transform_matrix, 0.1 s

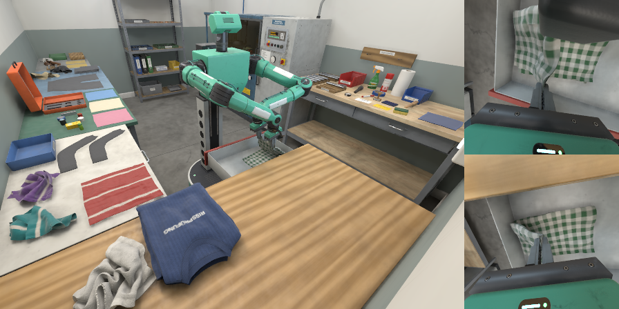R 527 87 831, -1 19 -98, 4 -98 -19, 4. L 400 80 831, 3 19 -98, 4 -98 -19, 3. Base. Camera 1293 -809 1555, -66 49 -58, 58 81 3
right matrix: 0.999 0.035 -0.010 0.527 0.036 -0.982 0.186 0.087 -0.004 -0.186 -0.982 0.831; gripper: 0.004
left matrix: 0.999 0.044 0.031 0.400 0.037 -0.981 0.189 0.080 0.039 -0.188 -0.981 0.831; gripper: 0.003
base: 0.000 0.000 0.000

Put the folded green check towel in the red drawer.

right matrix: 0.999 0.043 -0.017 0.531 0.046 -0.971 0.237 0.060 -0.006 -0.237 -0.971 0.810; gripper: 0.001
left matrix: 0.998 0.043 0.035 0.403 0.033 -0.970 0.240 0.053 0.044 -0.239 -0.970 0.811; gripper: 0.000
